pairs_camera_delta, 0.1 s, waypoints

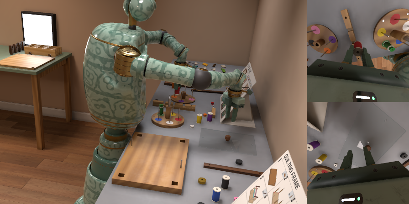R 389 79 1640, -6 93 37, 51 35 -79, 33. L 143 -89 1907, -7 92 38, -62 26 -74, 25. Base. Camera 778, 6 -92 -38

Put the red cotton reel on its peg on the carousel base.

R: position x=+0 y=+0 z=+1 rotation rx=+0.1 ry=-0.9 rz=-0.3 | L: position x=+0 y=+26 z=-66 rotation rx=-0.3 ry=+2.4 rz=+0.6 grip=-4 | base forward=+0 left=+0 turn_left=+0.0
